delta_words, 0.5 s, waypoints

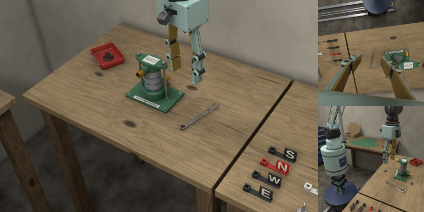R 19 753 1004, 1 100 -1, -63 1 77, 80. Camera 997, -5 66 75, 100 8 0

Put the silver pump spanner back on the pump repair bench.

done
